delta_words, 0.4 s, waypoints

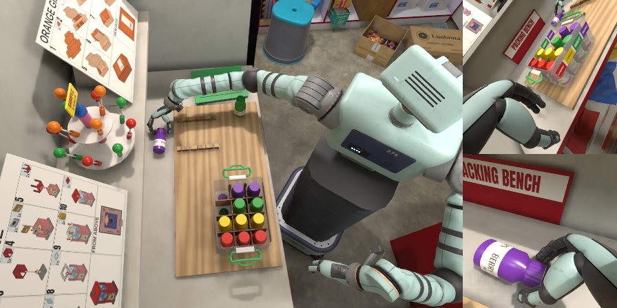R -279 1081 633, 1 82 -58, -100 0 -1, 52, tips 12 7 105, 17 71 106, 3 72 105. L 277 914 77, 0 100 0, 97 0 -24, 40, tips 12 -13 105, 18 -65 106, 3 -66 105. Base. Camera 1109, 1 90 44, 100 -1 0

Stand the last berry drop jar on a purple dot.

R left 1 close 8t501505500i500497500m500495500 L right 0 tipaway 0 open 1t500501500i500500500m500500500 B500500500
